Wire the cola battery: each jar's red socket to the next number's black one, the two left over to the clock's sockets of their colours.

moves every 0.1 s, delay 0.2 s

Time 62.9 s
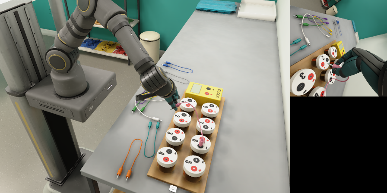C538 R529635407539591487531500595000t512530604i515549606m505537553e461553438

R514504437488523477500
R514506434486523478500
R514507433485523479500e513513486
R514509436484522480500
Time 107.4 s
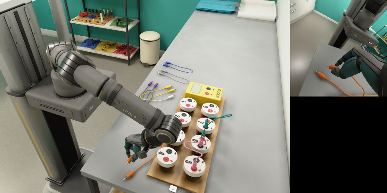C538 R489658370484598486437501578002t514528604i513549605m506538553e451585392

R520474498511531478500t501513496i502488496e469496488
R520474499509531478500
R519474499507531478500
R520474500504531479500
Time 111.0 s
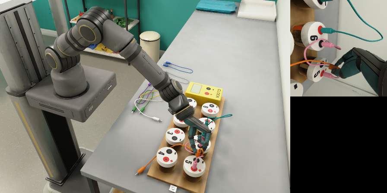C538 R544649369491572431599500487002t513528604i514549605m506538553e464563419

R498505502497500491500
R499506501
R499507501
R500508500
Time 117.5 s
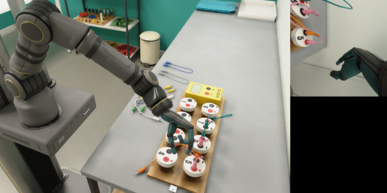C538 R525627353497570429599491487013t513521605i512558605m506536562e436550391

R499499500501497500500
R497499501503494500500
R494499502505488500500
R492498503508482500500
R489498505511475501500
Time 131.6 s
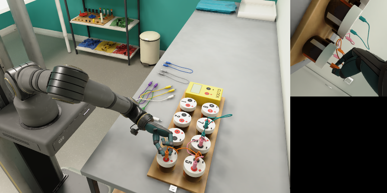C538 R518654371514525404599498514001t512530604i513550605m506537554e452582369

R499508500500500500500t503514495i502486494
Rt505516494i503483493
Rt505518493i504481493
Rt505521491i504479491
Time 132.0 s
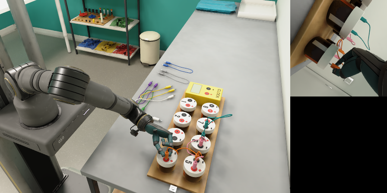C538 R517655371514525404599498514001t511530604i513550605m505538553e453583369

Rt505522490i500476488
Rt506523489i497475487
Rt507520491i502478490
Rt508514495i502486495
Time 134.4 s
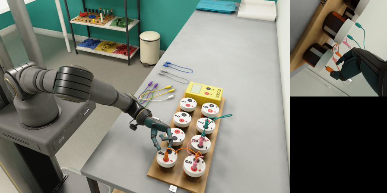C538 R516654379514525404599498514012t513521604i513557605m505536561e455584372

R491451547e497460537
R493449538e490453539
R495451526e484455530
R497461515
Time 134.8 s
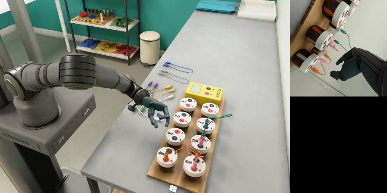C538 R514642395514525404599498514013t513521604i513557605m505536562e457577381

R498475506
hold
hold
hold
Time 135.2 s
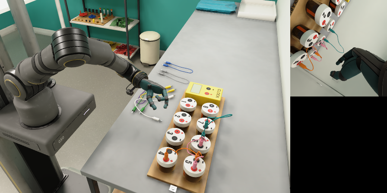C538 R513629402514525404599498514013t513521604i513557605m505536562e453565388

hold
B500501500
B500506500
B500515500
B500526500
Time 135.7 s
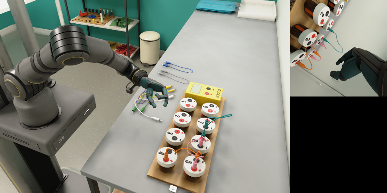C538 R513628402514525404599498514013t513521604i513557605m505536562e452565388

R501500502 B500538500
B500548500
B500557500
B500563501
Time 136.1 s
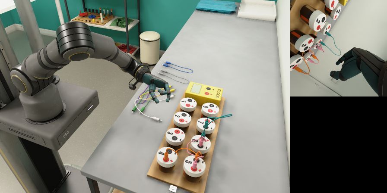C538 R516628410514525404599498514013t513521604i513557605m505536562e456565397

B500569501
B501572501
B501574500
B500573500
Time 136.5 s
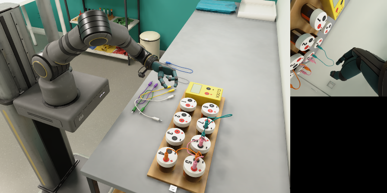C538 R526628433514525404599498514013t513521604i513557605m505536562e465565419

B500570500
B500566500
B500560500
B500552500
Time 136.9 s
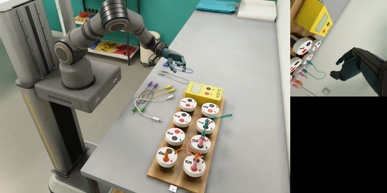C538 R537628460514525404599498514013t513521604i513557605m505536562e476565446

B500543501
B500533501
B500522500
hold
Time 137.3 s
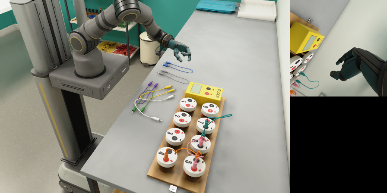C538 R546628480514525404599498514013t513521604i513557605m505536562e485565466

hold
hold
hold
hold
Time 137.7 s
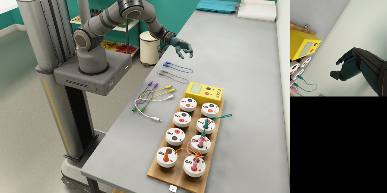C538 R548628485514525404599498514013t513521604i513557605m505536562e487565471

hold
hold
R499501500502497500500
R498502502505492501500
R496505505511485503500
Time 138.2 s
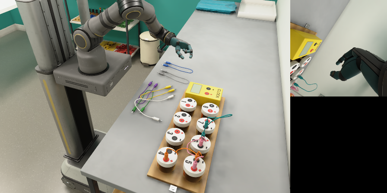C538 R548628485514525404599498514013t513521604i513557605m505536562e487565471

R494507507516478505500
R492510509521472508500e459478465
R490513511523467511500e451480459
R489514512525466514500e447486456
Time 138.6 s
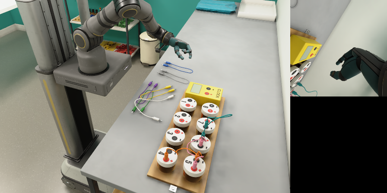C538 R547629487525533409597498525013t513521604i513557605m505536562e483561468

R490515513524466517500e448493457
R491515513523468519500
R492515513522470521500
R493515513521473522500
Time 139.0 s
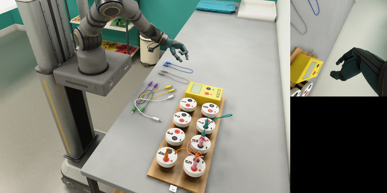C538 R545634491546558433583499556013t513521604i513557605m505536562e468556456

R493516513520476523500
R494517514519478524500
R496515515518481524500e510466567
R499510515517484524500e519471573
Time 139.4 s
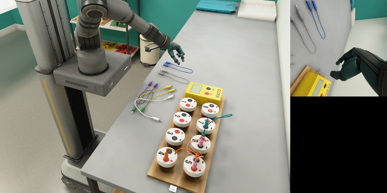C538 R543640496546580462563501578013t513521604i513557605m505536562e458555450

R500506514515486524500e524485558
R499506513514488526500e528501535
R497511511512490528500
R496514511511493529500
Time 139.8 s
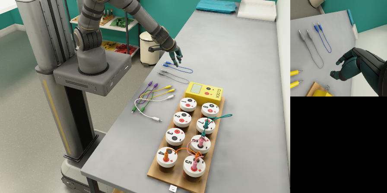C538 R542646502529594486547499588013t513521604i513557605m505536562e463547469

R496515511510495529500
R496515511510498528500
R497515511510500528500
R497515511511503528500
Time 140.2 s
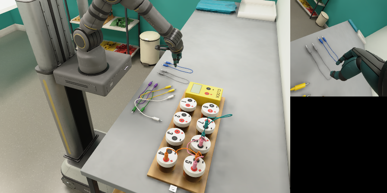C538 R540649506502600500539499592013t513521604i513557605m505536562e473551472

R497515512511505528500
R496517512512508527500
R496519512512509525500
R496524513511510522500
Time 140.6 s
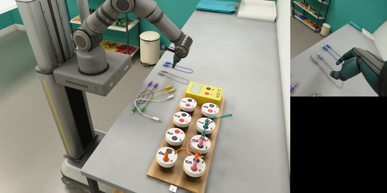C538 R538654510473596512541500591013t513521604i513557605m505536562e483560472

R496529512509509518500
R496532512507508513500
R495531510505506509500
R496523507
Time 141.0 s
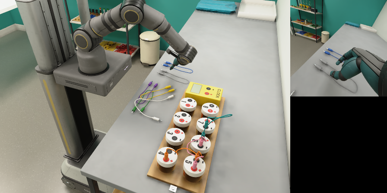C538 R536660515453584527549500587013t513521604i513557605m505536562e490570470

R498513504502502502500
hold
hold
hold
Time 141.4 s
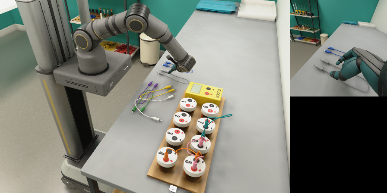C538 R535668518448579533554500584013t513521604i513557605m505536562e494577469

hold
R494502502500501500500
R488505506501503501500
R479510512501505502500
R473513515501506502500
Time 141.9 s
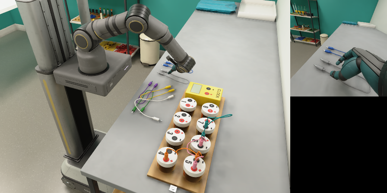C538 R535668518448578534554500584013t513521604i513557605m505536562e494577469

R474517515501505502500
R479518512501504501500
R486518508
R491516505
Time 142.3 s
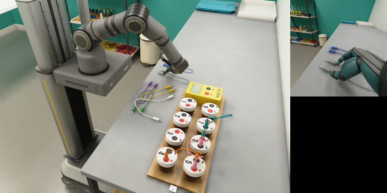C538 R528672522448577537558500581013t513521604i513557605m505536562e493576467

R495511503
hold
R499503500
Rt499501500
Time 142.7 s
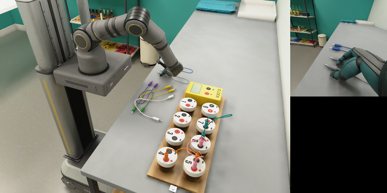C538 R525677525449577539560500580013t513521604i513557605m505536562e494579466

Rt499506499i500494499m500500499
Rt499512497i501489497m500500497
Rt500515496i502486496
Rm500500497
Ri501492498m500500497
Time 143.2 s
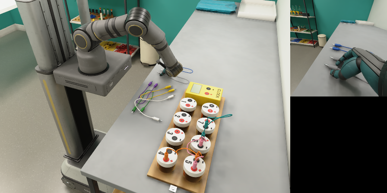C538 R525677525449577539560500580006t514526604i513553604m505536561e494580466

hold
Rt499509497i501491497m500500497
Rt499510497
hold
R500498499i501491497m500500498
R500494499499501499500
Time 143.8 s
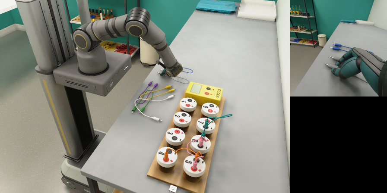C538 R525677525449577539560500580001t515529603i514549604m505537555e494580466

R501487497498503498500
R502479495497505496500t500508498i501492498m500501499
R506472489494509493500t500503499i501496499
R510468483491514489500t500502500i500497500e472458497
R515466476487519486500
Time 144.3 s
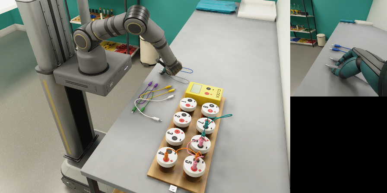C538 R525675525451578539562500579001t514529603i513550604m505537553e492576466

R519467470484523484500t500504499i500496499m500500501
R522467467480526483500t501505499i501494498
R524468464478527484500t501507498i501493497
R524469464476528485500t501505499i501495499m500500499
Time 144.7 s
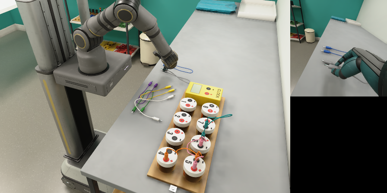C538 R529665519468588536574500567003t514528604i513550605m505537553e483563465

R524470464475528487500i500496499
R524472464474528489500m500501500
R526473464473528491500t500505499i501495499m500500501e479475550
R528476465473528492500t500507498i501493498e488482552
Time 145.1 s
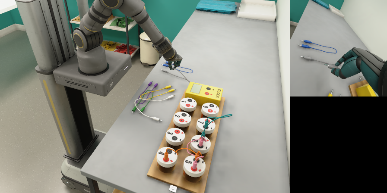C538 R537656507491598519590500543002t514529604i513550605m505537553e471552467

R529479466473527494500t500508498i501491497e498491542
R529485466472527496500t501509497i502490496m500500499e510502525
R530491465472528498500t501511497i502489496
R530496465471528501500t501512496i502488496
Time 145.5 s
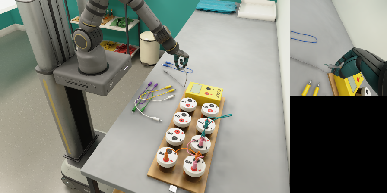C538 R545649496501600492599500515002t514529604i513550605m505537554e466546481

R531499465472528502500t501513495i502488495
R532500464472528505500t501514495i502487495
R533500462473527506500
R535500459473527508500
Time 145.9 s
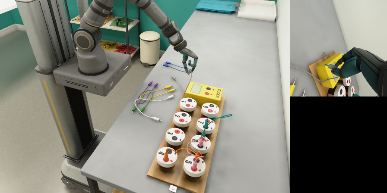C538 R554647484494593465599501485001t514530604i513549605m505537553e474550485

R535500458475525509500
R534502459478523510500
R530505463482520509500
R523510470486515508500
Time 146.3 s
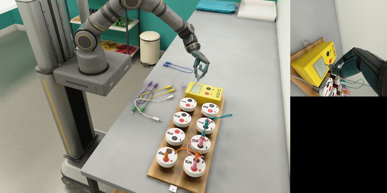C538 R564646471474579445591500458001t514530604i513549605m505537553e489563487

R516513478490510506500
R509511487494506503500
Rt501509497i501491497
Rt501505499i501495499
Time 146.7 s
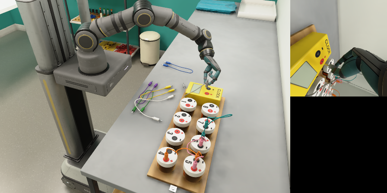C538 R571648461456567440581501441001t514530604i513549605m505537553e499581490

Rm500500501
Ri501494498
hold
hold
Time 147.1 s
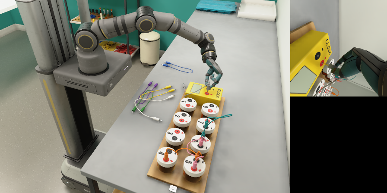C538 R572649460454564439579500439002t514529604i513550605m505537553e501586490

R500502500499500501500
R500505500498500502500
R500507500
R500508500
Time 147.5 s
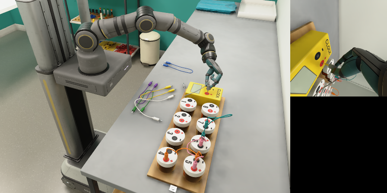C538 R572650460454564439579500439002t515529604i513550605m505537553e501586490

R499506499
hold
hold
hold
